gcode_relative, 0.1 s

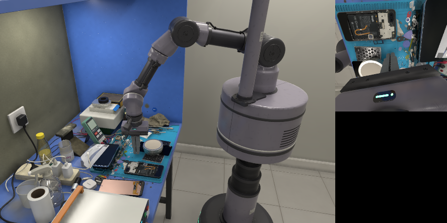R 245 484 789, 0 0 -100, 56 83 0, 2. Camera -590 874 1474, 74 -49 -47, -55 -84 1

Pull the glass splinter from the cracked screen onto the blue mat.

G91 G1 X0.2 Y0.1 Z-3.7 A0.0 B0.0 C0.0 S0.0
